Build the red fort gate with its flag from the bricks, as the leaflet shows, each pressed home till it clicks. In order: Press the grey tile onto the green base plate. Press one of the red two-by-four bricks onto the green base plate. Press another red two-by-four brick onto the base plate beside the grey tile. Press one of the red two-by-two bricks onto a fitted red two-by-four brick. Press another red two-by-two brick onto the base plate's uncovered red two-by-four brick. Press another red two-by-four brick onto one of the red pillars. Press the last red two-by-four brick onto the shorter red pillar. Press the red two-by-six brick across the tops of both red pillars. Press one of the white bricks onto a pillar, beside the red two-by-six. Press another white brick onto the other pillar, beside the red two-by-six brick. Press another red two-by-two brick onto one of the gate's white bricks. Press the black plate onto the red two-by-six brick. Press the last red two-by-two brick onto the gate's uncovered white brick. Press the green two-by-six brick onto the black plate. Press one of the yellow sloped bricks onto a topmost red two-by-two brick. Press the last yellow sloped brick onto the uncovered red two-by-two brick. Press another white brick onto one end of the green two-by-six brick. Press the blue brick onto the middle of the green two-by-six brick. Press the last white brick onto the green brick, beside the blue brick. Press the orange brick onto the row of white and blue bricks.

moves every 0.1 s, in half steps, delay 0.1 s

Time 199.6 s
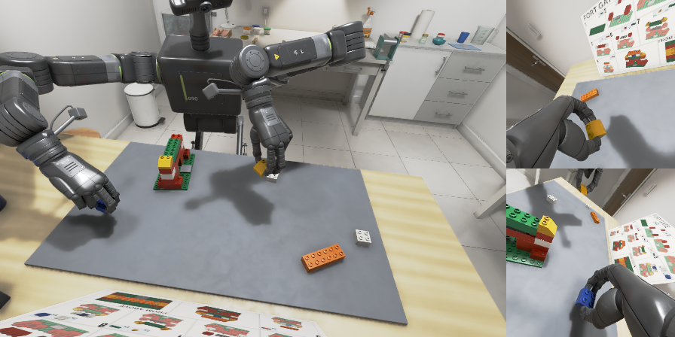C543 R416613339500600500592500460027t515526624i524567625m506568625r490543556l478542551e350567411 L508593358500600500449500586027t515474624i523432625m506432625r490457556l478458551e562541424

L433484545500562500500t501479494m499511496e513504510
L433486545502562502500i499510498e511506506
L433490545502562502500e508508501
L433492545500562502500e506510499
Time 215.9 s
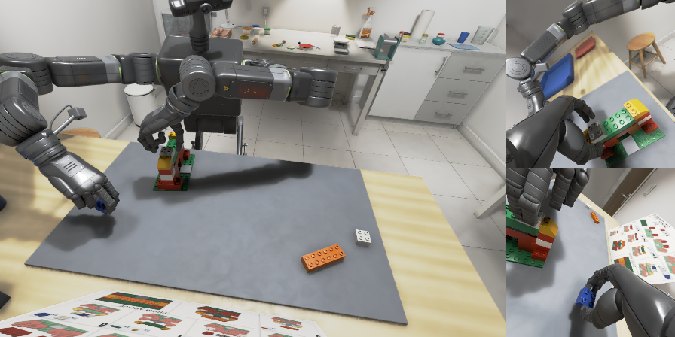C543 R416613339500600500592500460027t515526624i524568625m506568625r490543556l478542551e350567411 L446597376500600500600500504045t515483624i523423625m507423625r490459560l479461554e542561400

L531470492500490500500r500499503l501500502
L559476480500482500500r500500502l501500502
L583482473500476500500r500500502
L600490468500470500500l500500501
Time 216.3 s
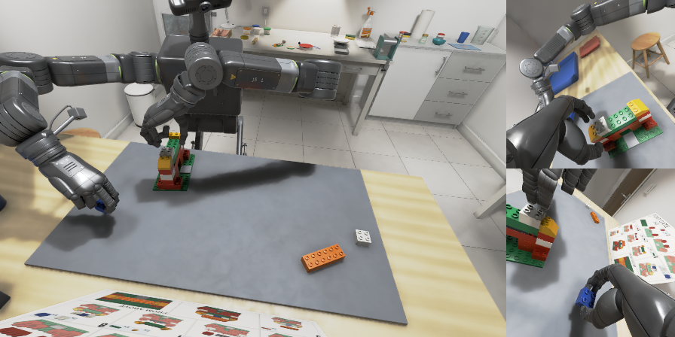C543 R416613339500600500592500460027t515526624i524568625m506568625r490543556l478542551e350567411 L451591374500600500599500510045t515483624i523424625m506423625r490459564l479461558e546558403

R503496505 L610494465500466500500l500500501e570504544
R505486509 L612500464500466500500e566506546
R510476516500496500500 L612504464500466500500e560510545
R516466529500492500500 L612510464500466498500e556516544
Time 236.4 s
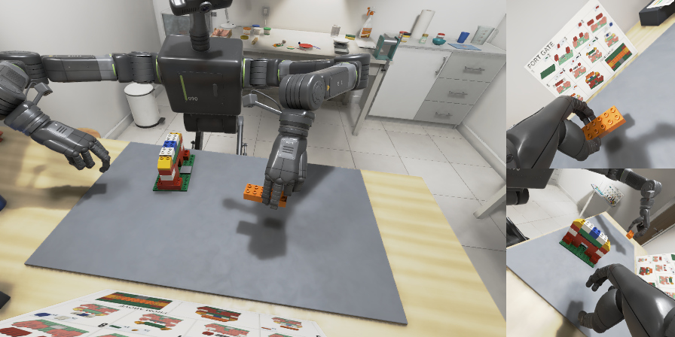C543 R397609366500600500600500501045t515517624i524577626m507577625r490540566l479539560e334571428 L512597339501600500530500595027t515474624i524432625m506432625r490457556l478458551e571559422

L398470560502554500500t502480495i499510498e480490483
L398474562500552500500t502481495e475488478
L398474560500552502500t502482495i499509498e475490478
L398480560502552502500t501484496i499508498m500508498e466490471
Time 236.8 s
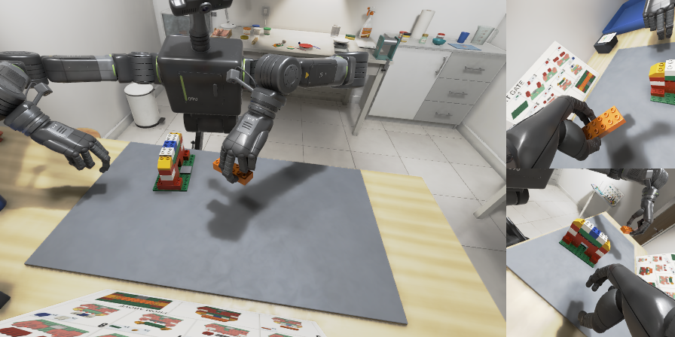C543 R397609366500600500600500501045t515517624i524577626m507577625r490540566l479539560e334571428 L492591351501600500563500578026t515474624i524432625m506432625r490457556l478458551e568557420

L400486561502552500500t501486496m500507498
L401490559500552500500t501487497i499507498
L398492560500554502500t501488497i499506498m500506498
L398498562500554502500t501489497
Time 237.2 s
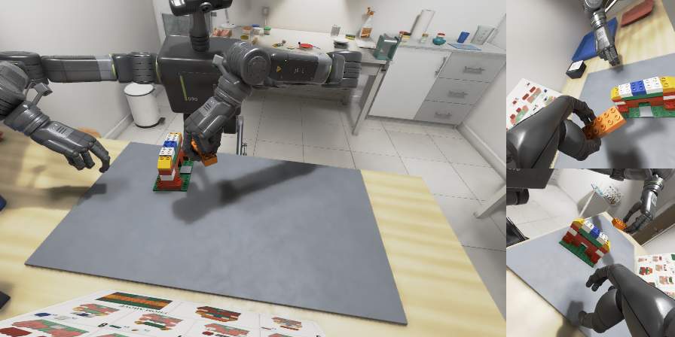C543 R397609366500600500600500501045t515517624i524577626m507577625r490540566l479539560e334572428 L472589363501600500587499550027t515474624i524432625m506432625r490457556l478458551e561555414

L402502561500550500500i499506499e441502457
L407506557502548500500t501487497e437500461
L420510549502542502500t501484496i499508498m499508497
L440516536502532502500
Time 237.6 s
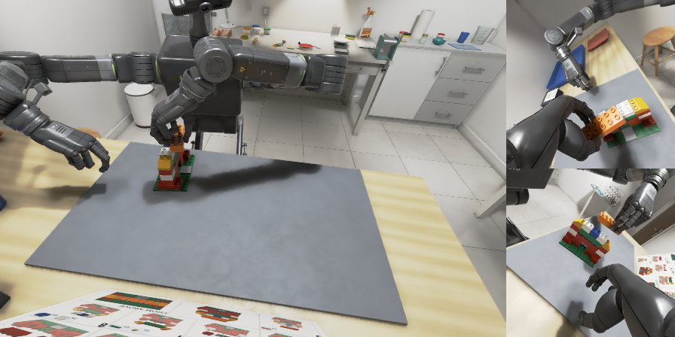C543 R397609366500600500600500501045t515517624i524577626m507577625r490540566l479539560e334571428 L452590375501600500599499517027t515474624i524432625m507432625r490457556l478458551e549555406

L460518527500522502500
L482512514m500507498
L497504508500504500500
hold
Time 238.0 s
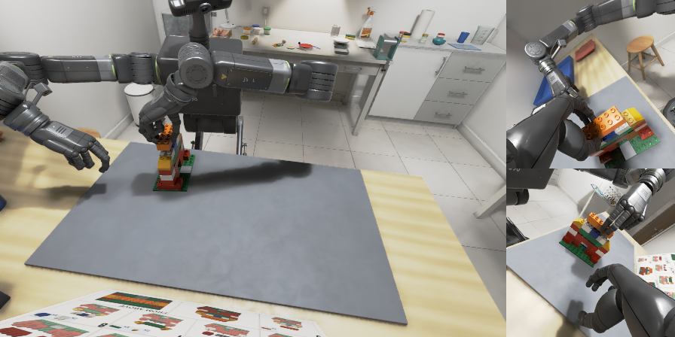C543 R397609366500600500600500501045t515517624i524576626m507577625r490540566l479539560e334572428 L445593380500600500600500504027t515474624i524433625m506432625r490457556l478458551e542558401

hold
L502498500
hold
hold
L504498501
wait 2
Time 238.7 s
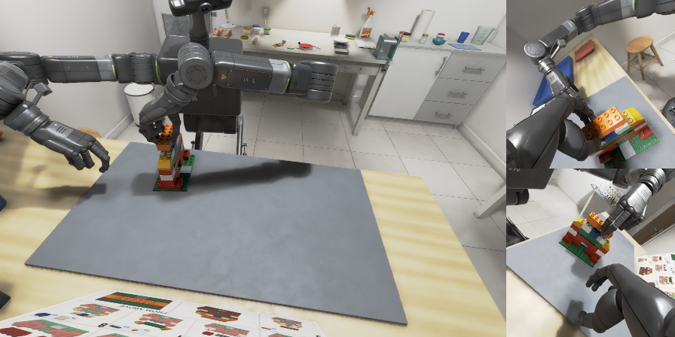C543 R397609366500600500600500501045t515517624i524577626m507577625r490540566l479539560e334572428 L445593380501600501600499503027t514474624i524433625m506432625r490457556l478458551e542558401

L504498503
hold
hold
L502504502
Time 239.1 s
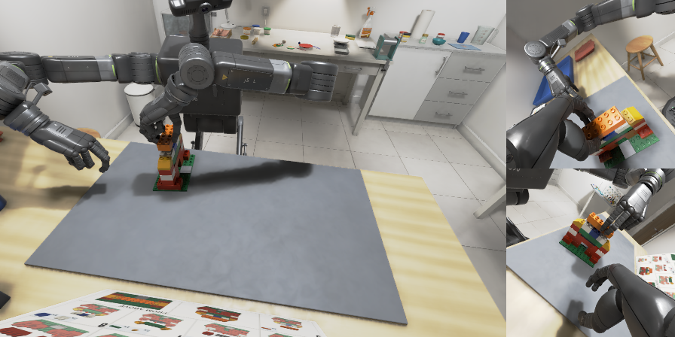C543 R397609366500600500600500501045t515517624i524577626m507577625r490540566l479539560e333572428 L445593380500600501600499503027t514474624i524433625m506432625r490457556l478458551e542558401

L502508502
L502510502
L502508502t502481495i499509498m500509497
L502510502t504468488i498516495m499516494r500500501
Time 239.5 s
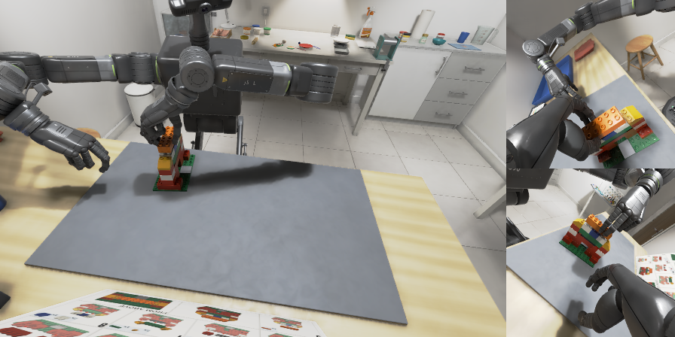C543 R397609366500600500600500501045t515517624i524577626m507577625r490540566l479539560e333572428 L445595380501600501600499503027t515474624i524433625m506432625r490457556l478458551e542559401

L502512502t506459481i497521493m499521491
L502516502t506459480i497521492
L502524502t506458480i497522492m499521490
L502528502r500500499
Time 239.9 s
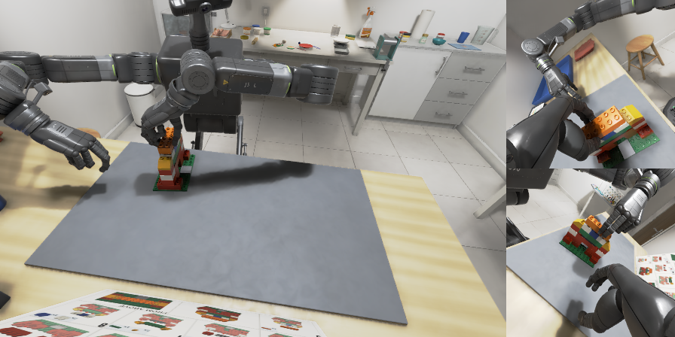C543 R397609366500600500600500501045t515517624i524577626m507577625r490540566l479539560e334572428 L445596380500600500600500503025t515473624i523433625m507433625r490457557l478458551e543560401

L502532502i498521493
hold
hold
L502518502t504467487i498516495m498516494
L502508502t501488497i499505499m499506498e498498500
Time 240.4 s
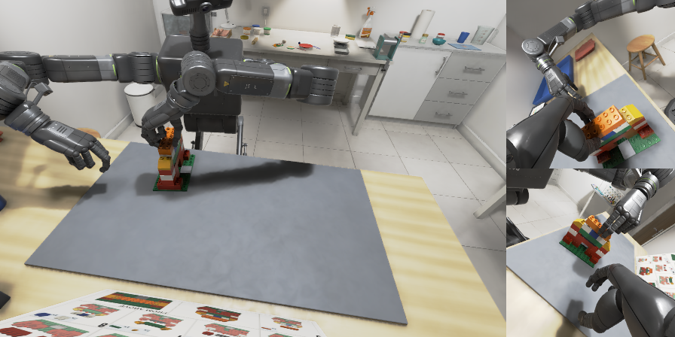C543 R397609366500600500600500501045t515517624i524577626m507577625r490540566l479539560e334572427 L445597379499600500600501504025t515473624i524434625m507434624r490457556l478458551e543561401

L502502502t500501500i499500500m501500500e498492502
L504500503t500501500i500499500m501499500
L504498503t500501500i500498500m500498500
Lt500501500i500498500m500498500
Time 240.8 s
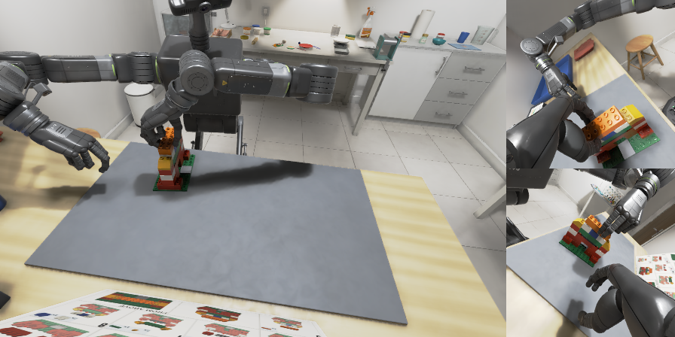C543 R397609366500600500600500501045t515517624i524577626m507577625r490540566l479539560e334571427 L445597379500600501600500503030t515476624i524432625m508431625r490457556l478458551e542560401

Lt500506500i500494500m500494500r500501501l500501501
L501496506t500505500i500494500m499494500r500501502l500500503
L501496520t500503500i500496500m499497500r500502506l500501504
L501494535t500496500i500502500m499503500r500502509l501502507
L500494542t500494500i500504500l501502506
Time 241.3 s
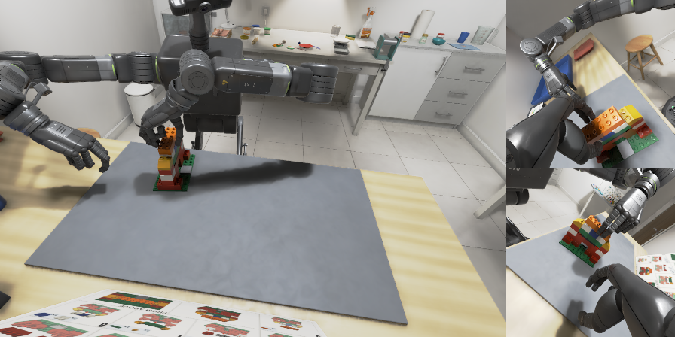C543 R397609366500600500600500501045t515517624i524577626m507577625r490540566l479539560e334571428 L445596381501600501600499503041t515481624i524425625m507426625r490459559l478459554e543559401

L500494540m500504500
L500496528t500496500i500504500m500504500
Lt500497500i500504500m500504500
Lt501502500m500499500
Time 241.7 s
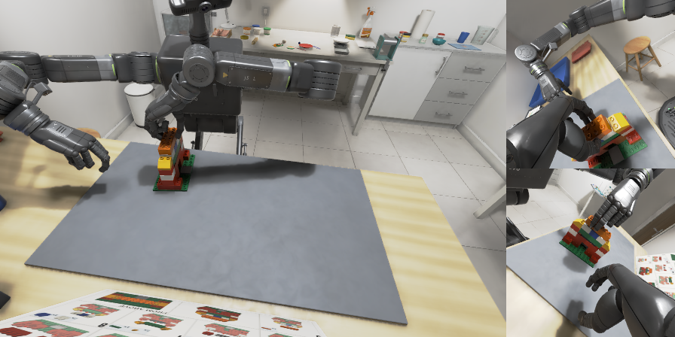C543 R397609366500600500600500501045t515517624i524577626m507577625r490540566l479539560e334571428 L445596388501600500600499503031t514476624i524430625m507430625r490460566l478461560e544558402

Lt501494499m500503499
Lt502476493i499509497m499511496r500499498l501500498
L502500502t504462485i498517495m499518493r500500497
L502504502t505459481i497520493m499520491r500500497l501500497
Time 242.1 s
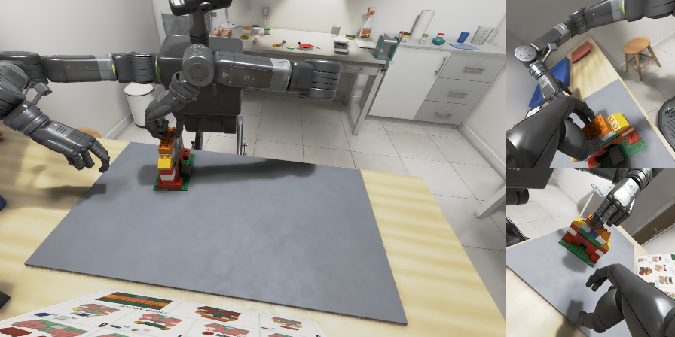C543 R397609366500600500600500501045t515517624i524576626m507577625r490540566l479539560e334571428 L445596388501600501600499503026t515473624i524432625m506432625r490459565l479461559e544558402

L502510502t505459481i497521493m499521491r500500497
L502520500r500500497l501500497
L502530500r500500497
L502536500r500500497l500500498
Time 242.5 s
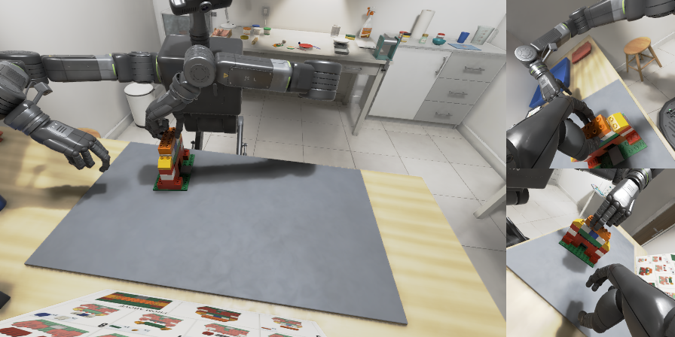C543 R397609367500600500600500501045t515517624i524577626m507577625r490540566l479539560e334571428 L445596388500600500600500503025t515473624i523433625m506433624r490460561l479461555e545558402

L502540500t506459480r500499497l500500498e499512496
L502538498e500506498
Lr500499498l500499498e501512496
hold
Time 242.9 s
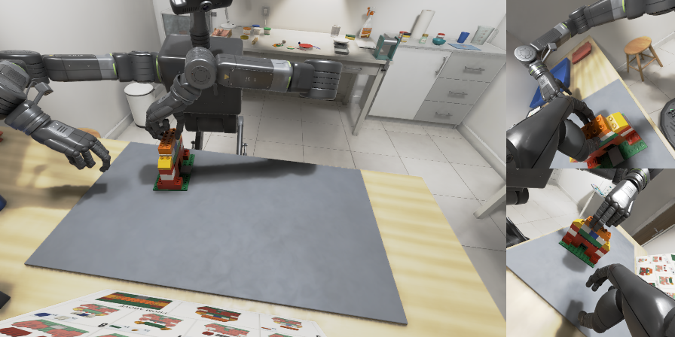C543 R397609367500600500600500501045t515517624i524577626m507577625r490540566l479539560e334571427 L445597388499600499600501503025t515473623i523433624m506433624r490459558l479461553e545558403

hold
Lr500499499l500499499
L502528498t502478493i499510497m500510497
L502516498t501500500i500501500m500501500r500500501l500500501
L502506498t500501500i500499500m500499500r500501501l500501501
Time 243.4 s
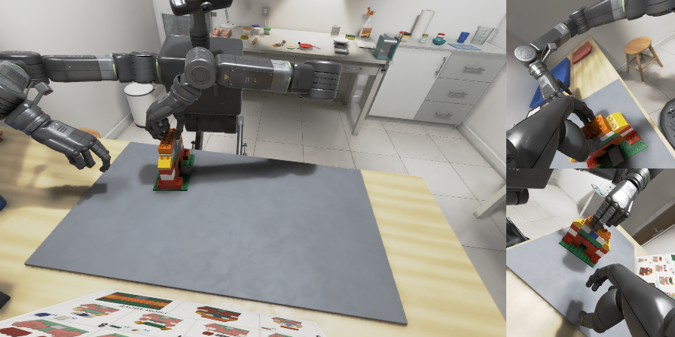C543 R397609367500600500600500501045t515517624i524577626m507577625r490540566l479539560e334572427 L445597388499600500600501503025t515473623i523433624m506433624r490458556l478459551e545559402

L504500501t500501500i500498500m500499500
L504494503t499501500i500498500m500498500
L503492505t499501500i500497500m500498500
L503492505t500505500i500495500m500495500r500500502l501500502
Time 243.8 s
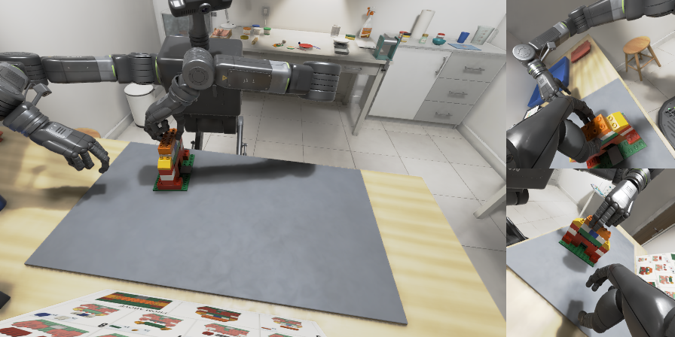C543 R397609366500600500600500501045t515517624i524577626m507577625r490540566l479539560e334572427 L445597388501600501600499503031t515476624i523430625m506431624r490459558l478460552e544559402

Li500496501m500495501r500501504
L503498492t500503501i501499501m500497501l501501505
L503500476m500500501l500501504
L503498464t500495501i500504500m500504501r500500505l500501505
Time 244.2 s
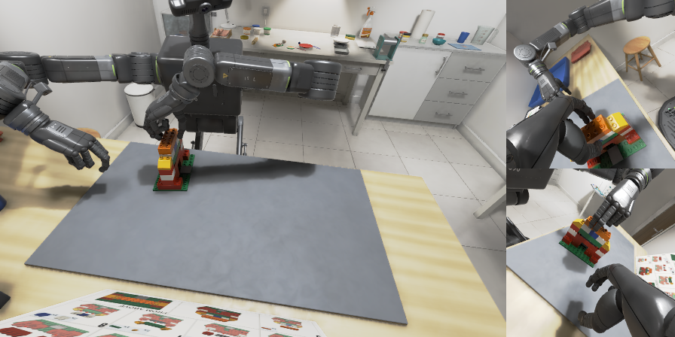C543 R397609366500600500600500501045t515517624i524577626m507577625r490540566l479539560e333572428 L445596388501600500600499503040t515481624i523426625m506426625r491460561l479460555e544558402

L504498460t500494500i500506500l500500503e489502494
L505498468t500494500i500506500m500505500e491504495
Lt500495500i500506500m500506500e494502497
L502500498t501500500i500500499m500506500
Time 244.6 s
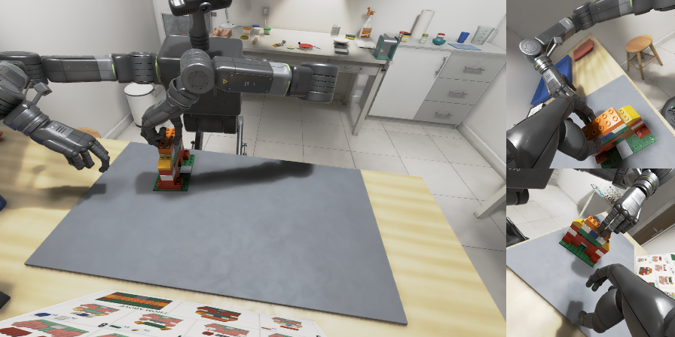C543 R397609366500600500600500501045t515517624i524576626m507577625r490540566l479539560e334571428 L445596380501600501600499503030t515476625i524431626m506430626r491460566l479461560e543559401

Lt501492498i499505499m500503499
Lt502474491i498513496m500510495r499499498l500500498
Lt504460483i498520494m499517492r500500497l501500497
L502500502t505457480i497523492m499520491r500500497
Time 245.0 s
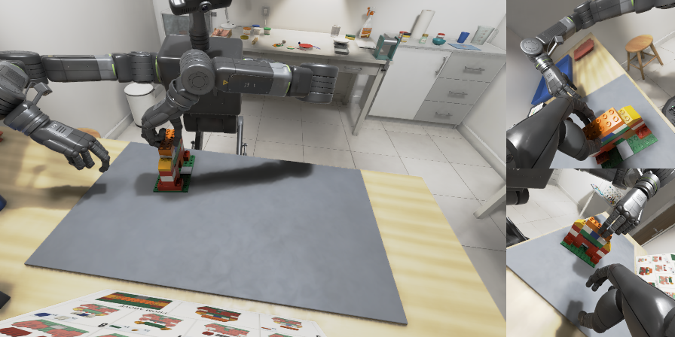C543 R397609366500600500600500501045t515517624i524577626m507577625r490540566l479539560e334571428 L445596380500600501600499503027t515475624i523433625m506433625r490460565l479461559e543559401

L502504502m499521491r500500497l501499497
L502510502r500500497
L502520500t506458480r500500497l500500498
L502530500r500500497l500500498
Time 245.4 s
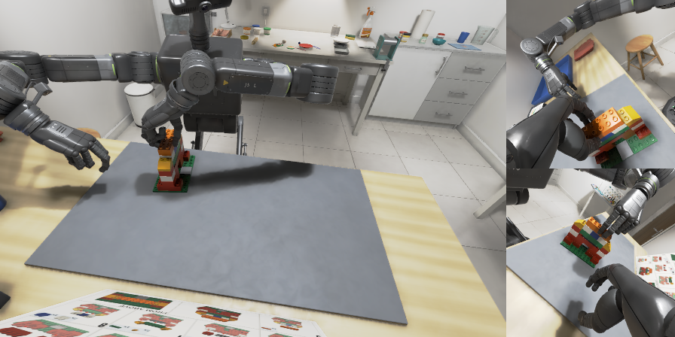C543 R397609366500600500600500501045t515517624i524577626m507577625r490540566l479539560e334571428 L445597380500600500600500503025t514473624i523433625m505433625r490460561l479460555e543560401

L502536500
L502538500m500520491r500499497l500499498
hold
hold
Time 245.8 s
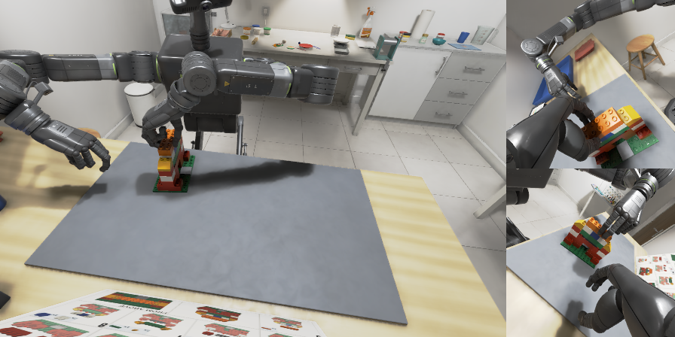C543 R397609367500600500600500501045t515517624i524577626m507577625r490540566l479539560e334571427 L445597380499600500600501503025t514473624i523434625m505434625r490460558l479460553e543561401

L502536500t506457480r499499499l500499499
hold
L502534500t504466487i499517495m500515494
L502522500t501488497i500506498m500505498r501500500
L502510500t500501500i499500500m499500500l500501501
L502504500t500501500i499499500m500499500
